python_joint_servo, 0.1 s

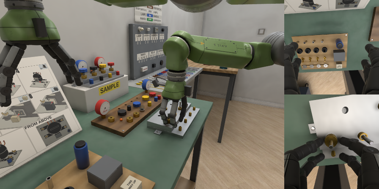R joints -32 -26 54 70 139 120 -98, 372 -14 31, 0 0 -100, -1 -100 0, 30, tips 18 -23 146, 18 23 147, -18 23 146, -18 -23 147. L joints 16 -3 82 29 126 141 -160, 529 323 213, 0 0 -100, 0 -100 0, 126, tips 18 74 147, 18 -74 147, -18 -74 147, -18 74 147. Torso joints 834. Base. Camera 156 473 323, 55 -76 -35, -81 -59 0
right.servo_j([-0.563, -0.457, 0.937, 1.221, 2.425, 2.098, -1.713])
right.gripper.move(0.030)
right.move_thumb(0.018, -0.023, 0.146)
right.move_index(0.018, 0.023, 0.147)
right.move_middle(-0.018, 0.023, 0.146)
right.move_ring(-0.018, -0.023, 0.147)
left.servo_j([0.273, -0.045, 1.436, 0.515, 2.191, 2.454, -2.793])
left.gripper.move(0.126)
left.move_thumb(0.018, 0.074, 0.147)
left.move_index(0.018, -0.074, 0.147)
left.move_middle(-0.018, -0.074, 0.147)
left.move_ring(-0.018, 0.074, 0.147)
torso.move(0.834)
base.move(0.000, 0.000, 0.000)

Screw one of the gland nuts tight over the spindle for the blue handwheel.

right.servo_j([-0.564, -0.456, 0.936, 1.217, 2.427, 2.094, -1.741])
right.gripper.move(0.010)
right.move_thumb(0.018, -0.012, 0.146)
right.move_index(0.018, 0.013, 0.147)
right.move_middle(-0.018, 0.012, 0.146)
right.move_ring(-0.018, -0.012, 0.147)
left.servo_j([0.273, -0.043, 1.435, 0.514, 2.192, 2.453, -2.793])
